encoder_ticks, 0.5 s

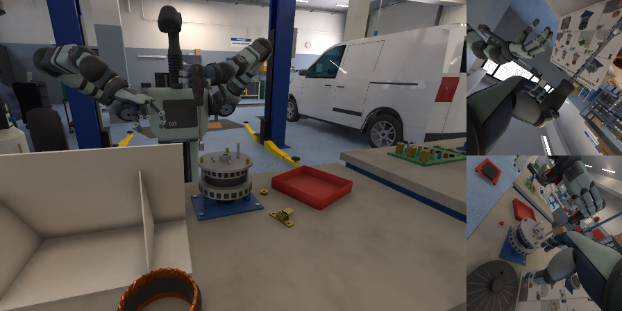R joints 147 48 49 107 25 -35 -72, 483 -124 243, 9 19 -98, 41 89 21, 57, tips 13 5 105, 20 75 106, 5 74 106, -8 34 55. L joints 153 28 41 116 -8 19 -133, 554 2 361, 99 -14 -5, 14 99 6, 26, tips 12 -18 105, 17 -57 105, 4 -57 105, -11 -56 102. Torso joints 619. Base. Camera 1184 -107 384, -90 30 -33, 31 95 1
3724,2596,2602,3264,2334,1653,1230,57,13,5,105,20,75,106,5,74,106,-8,34,55,3793,2371,2513,3367,1960,2264,535,26,12,-18,105,17,-57,105,4,-57,105,-11,-56,102,619,0,0,2048

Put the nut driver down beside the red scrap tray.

3722,2595,2602,3264,2334,1654,1230,57,13,5,105,20,75,106,5,74,106,-8,34,55,3858,2290,2550,3366,2190,2286,799,11,13,-52,92,17,-38,98,4,-47,102,-11,-52,100,620,0,0,2048
